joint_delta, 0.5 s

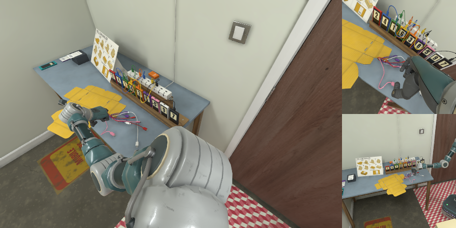R joints 37 7 40 61 -53 -76 81, 536 -534 937, 16 -7 -98, -39 -92 0, 21, tips 17 22 106, 17 72 108, 6 43 74, -10 41 66, -21 39 59. Torso joints 883. Base. Head -80 49. Camera 68 -81 1601, 11 -65 -75, -98 -18 0

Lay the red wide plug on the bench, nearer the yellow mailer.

R442554551501539478396495t500504499i501495498m500500500r500500500l500500501 B500500500
